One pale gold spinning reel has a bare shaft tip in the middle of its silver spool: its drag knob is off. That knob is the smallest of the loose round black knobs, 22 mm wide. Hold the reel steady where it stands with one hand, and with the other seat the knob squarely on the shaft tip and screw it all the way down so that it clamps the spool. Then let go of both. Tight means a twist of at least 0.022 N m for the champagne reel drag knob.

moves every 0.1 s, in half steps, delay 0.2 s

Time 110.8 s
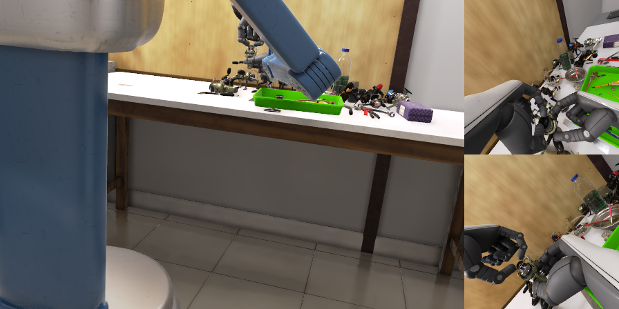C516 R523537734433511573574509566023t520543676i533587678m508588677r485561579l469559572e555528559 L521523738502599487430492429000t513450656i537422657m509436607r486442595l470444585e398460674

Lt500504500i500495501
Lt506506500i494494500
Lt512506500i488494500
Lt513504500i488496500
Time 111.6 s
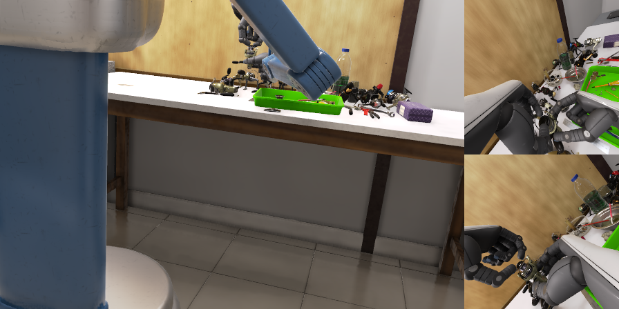C516 R523537734433511573574509567023t520543676i533587678m508588677r485561579l469559572e555528559 L521523738502599487430492429011t525457655i525414657m509436607r486442595l470444585e399460674

Lt499494499i501506499
Lt498494498
Lt496494497i502506497
Lt496494497i504506497
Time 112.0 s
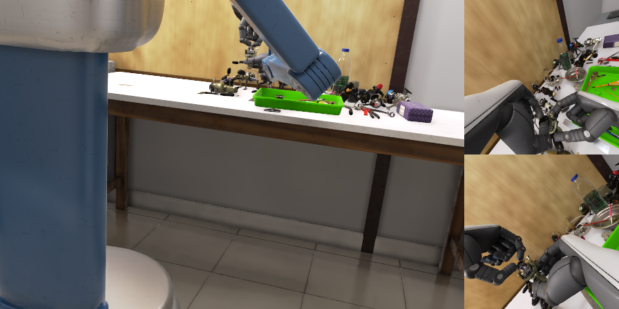C516 R523537734433511573574509567023t520543676i533587678m508588677r485561579l469559572e555528559 L521523738502599487430492429005t525454656i526418658m509437607r486442595l470444585e398460674

Lt495493497i505507497
Lt495492498i505507498
Lt496491498i503508498
Lt498491498i502507498
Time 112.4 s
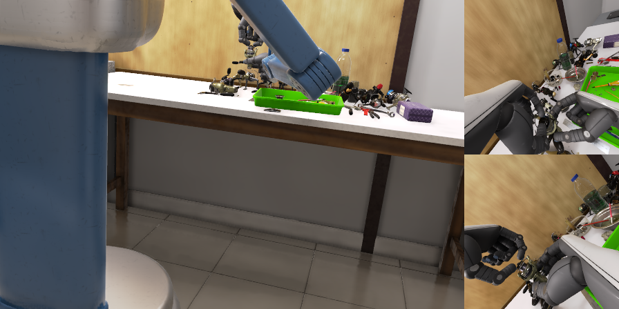C516 R523537734433511573574509567023t520543676i533587678m508588677r485561579l469559572e555528559 L521523738502599487430492429004t518453656i531419657m509436607r486442595l470444585e399460674

hold
Lt497499499i503500499
Lt497501499i504497499
Lt498503500i502496500
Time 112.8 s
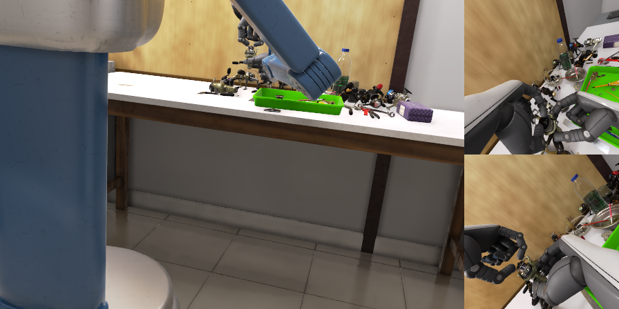C516 R523537734433511573574509567023t520543676i533587678m508588677r485561579l469559572e555528559 L521522738502599487430492429000t513450656i536422657m509436607r486442595l470444585e398460674

Lt503505500i497494500
Lt510506500i491494500
Lt514505500i488495500
Lt511502499i491499500
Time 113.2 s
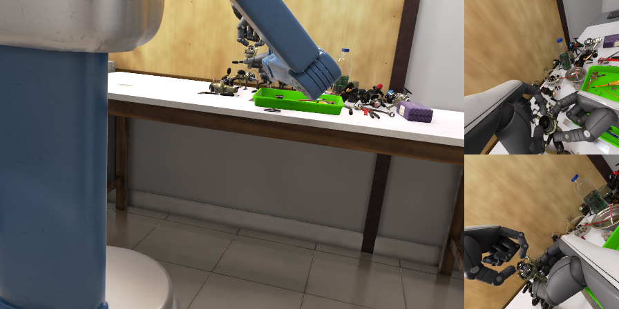C516 R523537734433511573574509567023t520543676i533587678m508588677r485561579l469559572e555528559 L521523738502599486430492429007t513454655i536417657m509436607r486442595l470444585e399460674

Lt506498499i496503500
Lt502494499i499507499
Lt500492499i500508498
Lt499494499
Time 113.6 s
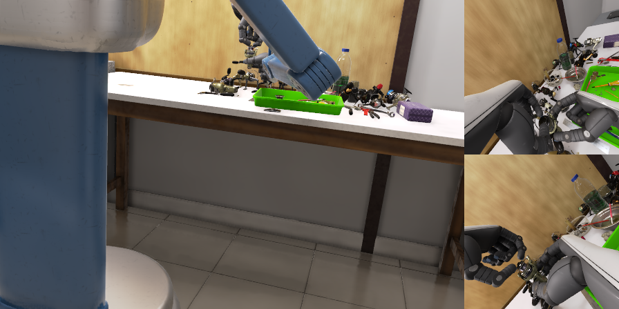C516 R523537734433511573574509567023t520543676i533587678m508588677r485561579l469559572e555528559 L521523738502599487430492429009t526456655i526416657m509436607r486442595l470444585e399460674

Lt498494499i501505498
Lt497494499i502506498
Lt496494498i504506497
Lt496493498i505507498
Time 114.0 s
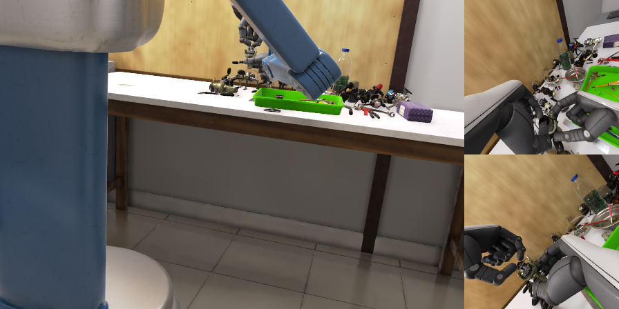C516 R523537734433511573574509567023t520543676i533587678m508588677r485561579l469559572e555528559 L521523738502599486430492429005t524454655i526417657m509437607r486442595l470444585e399460674

Lt496492498i505507498
Lt496492498i504507498
Lt497491497i503507497
Lt499491497i501507497
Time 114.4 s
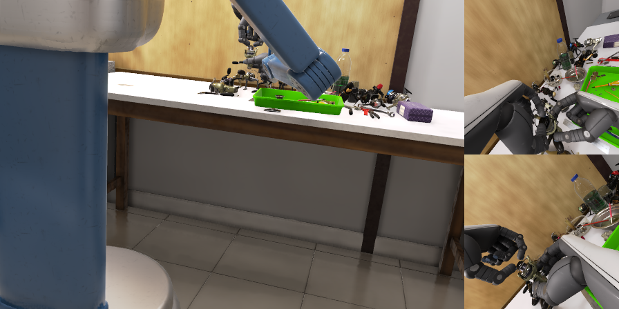C516 R523537734433511573574509567023t520543676i533587678m508588677r485561579l469559572e555528559 L521523738502599487430492429003t518452656i533420658m509436607r486442595l470444585e399460674

Lt497498499i502501499
Lt496501500i503498500
Lt497502500i503496500
Lt501504500i499495500
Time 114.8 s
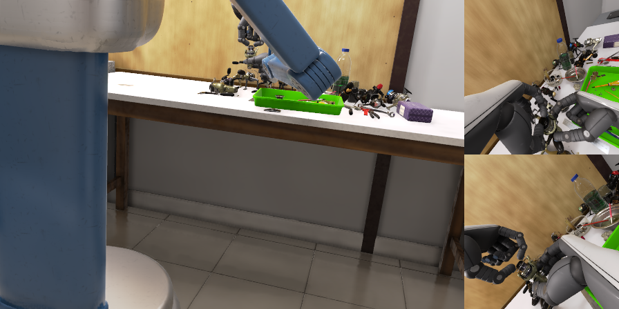C516 R523537734433511573574509566023t520543676i533587678m508588677r485561579l469559572e555528559 L521523738502599487430492429000t512450655i537422657m509436607r486442595l470444585e398460674

Lt508506500i493494500
Lt513506500i488495500
Lt513504499i489497500
Lt508500499i494501500
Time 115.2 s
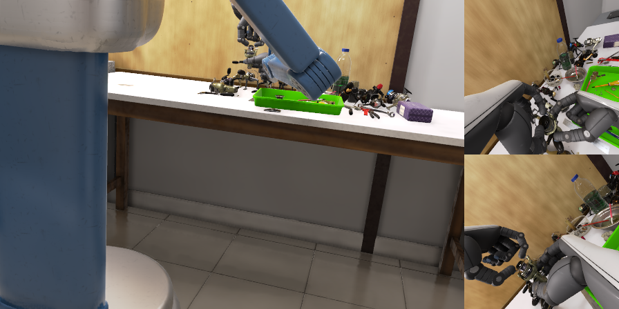C516 R523537734433511573574509567023t520543676i533587678m508588677r485561579l469559572e555528559 L521523738502599486430492429008t516455656i534415657m509436607r486442595l470444585e399460674

Lt503495499i498505499
Lt500492499i500508499
Lt499492499i501507498
Lt498494499
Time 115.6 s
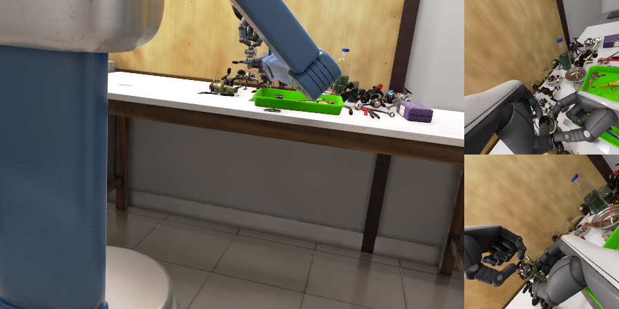C516 R523537734433511573574509567023t520543676i533587678m508588677r485561579l469559572e555528559 L521523738502599487430492429007t526455654i525417656m509437607r486442595l470444585e399460674

Lt498494498i502506498
Lt497494498i503506498
Lt496494498i504506498
Lt495493498i504507498
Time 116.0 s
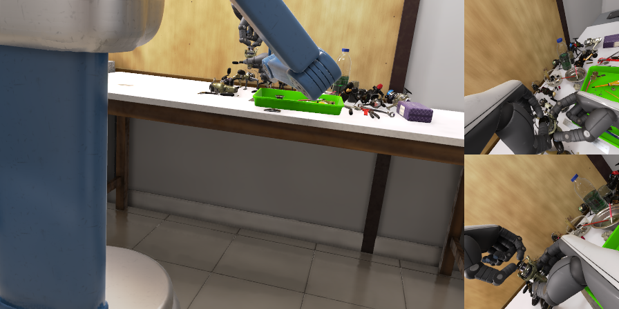C516 R523537734433511573574509567023t520543676i533587678m508588677r485561579l469559572e555528559 L521523738502599487430492429005t524454656i527418657m509437607r486442595l470444585e398460674

Lt495492498i504507498
Lt496491497i503508497
Lt498491497i502507497
Lt497496499i502502499
